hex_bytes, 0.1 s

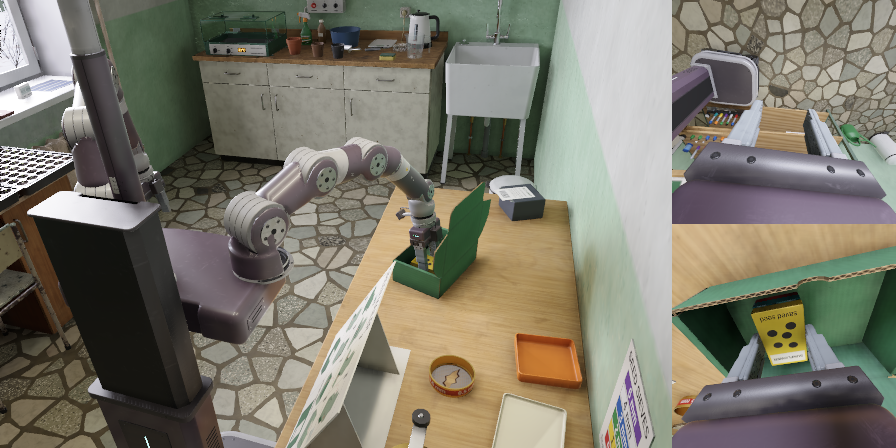R 228 896 1234, 14 98 -10, 62 -1 79, 57. L -575 777 1363, 14 99 1, 35 -6 94, 59. Base. Camera 947, -3 52 85, 100 5 0

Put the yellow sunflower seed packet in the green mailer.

8008008008008008006F88008008008008008005FE800800800
